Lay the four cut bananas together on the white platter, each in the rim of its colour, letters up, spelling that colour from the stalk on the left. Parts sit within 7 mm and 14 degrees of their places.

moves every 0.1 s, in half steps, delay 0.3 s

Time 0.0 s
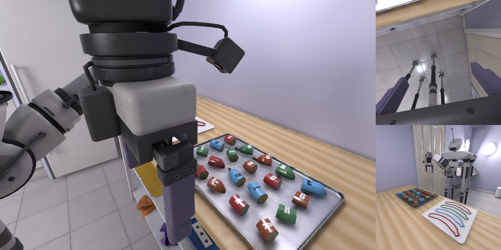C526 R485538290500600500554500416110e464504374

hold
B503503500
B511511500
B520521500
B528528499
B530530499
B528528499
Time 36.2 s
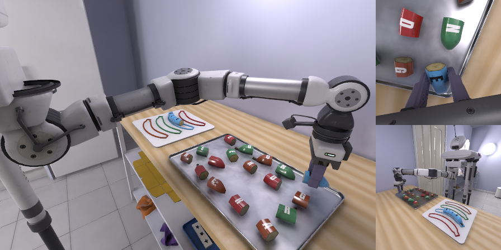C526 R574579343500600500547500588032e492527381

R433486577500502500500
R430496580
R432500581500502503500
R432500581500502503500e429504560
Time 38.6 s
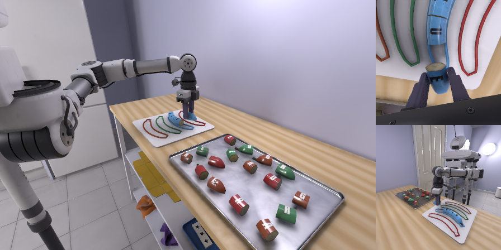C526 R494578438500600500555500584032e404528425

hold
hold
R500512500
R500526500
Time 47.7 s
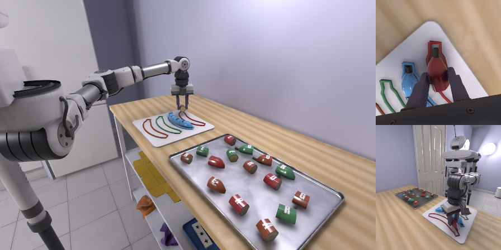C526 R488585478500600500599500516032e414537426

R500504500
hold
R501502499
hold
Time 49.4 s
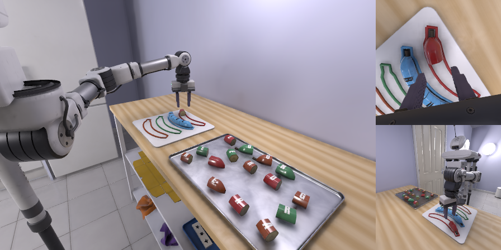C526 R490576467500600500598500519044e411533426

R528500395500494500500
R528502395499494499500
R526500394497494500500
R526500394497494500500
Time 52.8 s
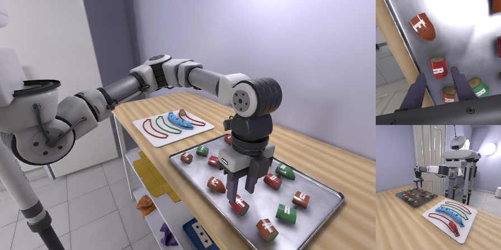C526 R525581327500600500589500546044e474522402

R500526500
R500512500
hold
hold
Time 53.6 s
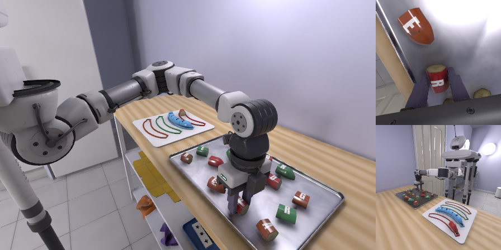C526 R525590327500600500589500546033e474526402

R498448511
R493454531
R487464556
R480472579500502500500
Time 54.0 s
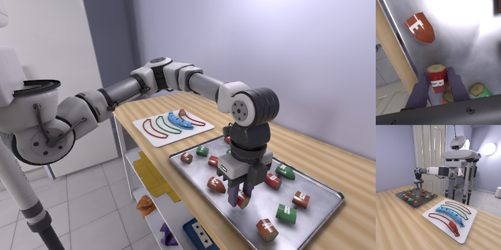C526 R525582328500600500589500546033e473522403

R475478593
R474488603499502501500
R475496605
R474500606500502500500
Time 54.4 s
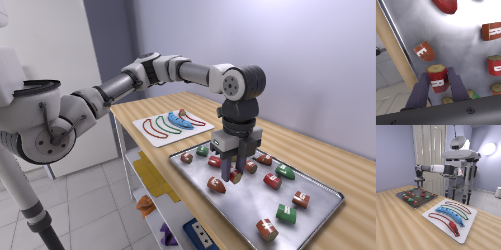C526 R521576344500600500589500546033e460520411

R474500606
R474500606501502501500
R474502606501502501500e427520523
R472502605500502500500
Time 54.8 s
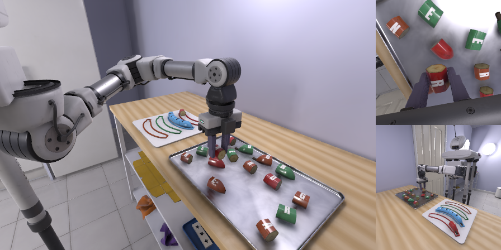C526 R515575367501600499590500544033e442523420

R474500606500502500500
R473498607501502501500
R472500605501502501500
R474502606500502500500
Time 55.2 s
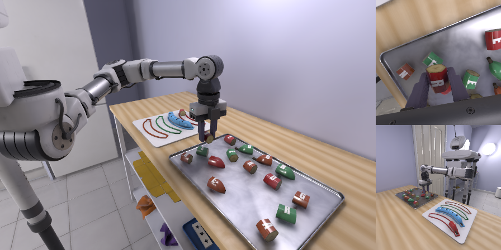C526 R510575389500600499590500543033e426527424

R474500606500502500500
R474500606
R472500605501502501500
R474500606
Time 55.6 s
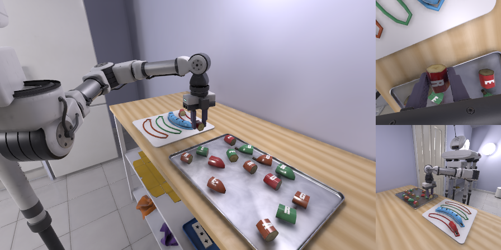C526 R504575412500600499591500541033e415529426

R474500606501502499500
R474500606501504499500
R474500606
R475504602
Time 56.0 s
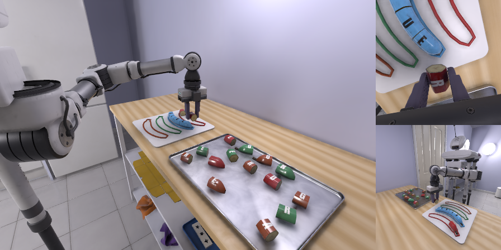C526 R498575435500600499592500540033e409531426

R476510595501502501500
R478516583
R483518569
R488516549
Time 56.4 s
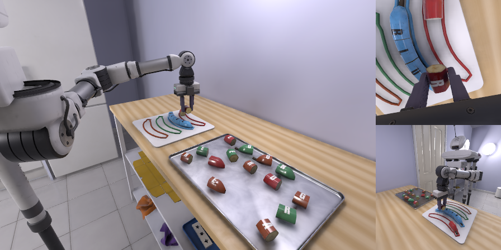C526 R493576457500600499592500538033e409532426

R493512531
R498506514
hold
hold
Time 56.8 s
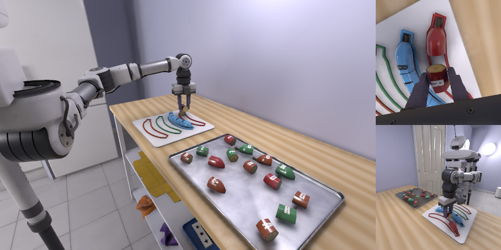C526 R490580468500600500593500538033e411533426

hold
hold
R500512500
R500526500
R500536500500502500500
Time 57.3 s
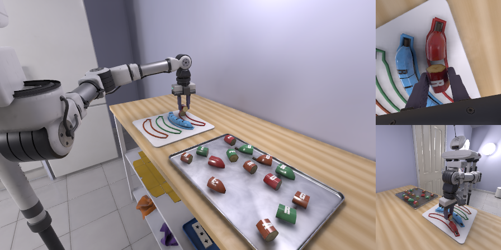C526 R490580469500600500592500538033e411533426

R499536501
R497530503500502500500
R497520503500502500511
R499510501
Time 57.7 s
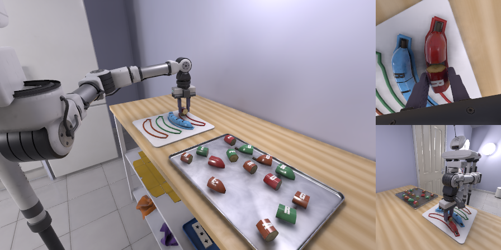C526 R490585469500600500593500537033e410537426

R500504500500498500500
hold
hold
hold
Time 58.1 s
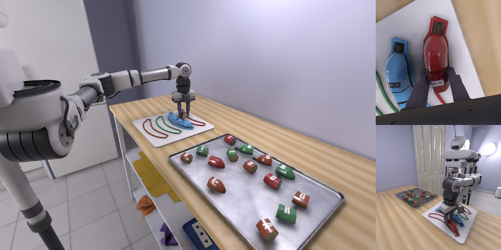C526 R490589469500600500593500537033e410538426

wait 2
R500488500
R500472500
R503456497
R507448493
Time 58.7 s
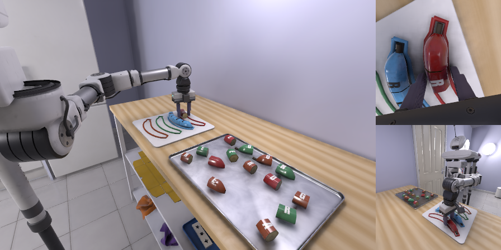C526 R490589469500600500593500537044e410538426

R519454476500498500500
R531466458500496500500
R544478437500496500500e517492499
R552486425500496500500e520498499
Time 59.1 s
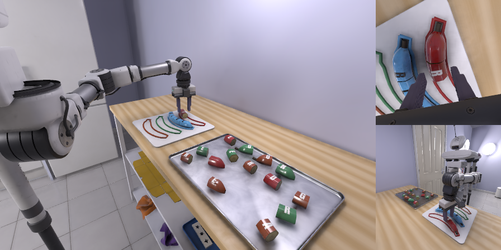C526 R491580468500600500593500538044e412533426

R557494419500496500500e530500500
R558498418500496500500
R558500415499496499500
R558500415499496499500
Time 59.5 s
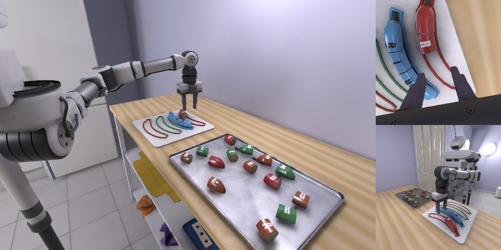C526 R500575454500600500591500540044e416531426

R558500418500496500500
R558500418500494500500
R560500416
R560500416499496499500
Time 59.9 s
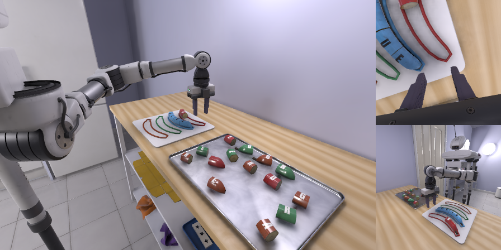C526 R513575436500600500590500543044e425530425

R556504421500496500500
R552510425500496500500
R546518434500496500500
R538522446
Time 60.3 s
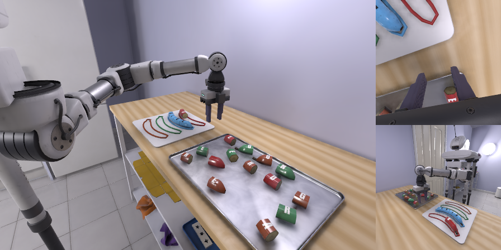C526 R525575418500600500589500546044e437529423

R527518462499498499500
R517514475499498499500
R508508488
hold
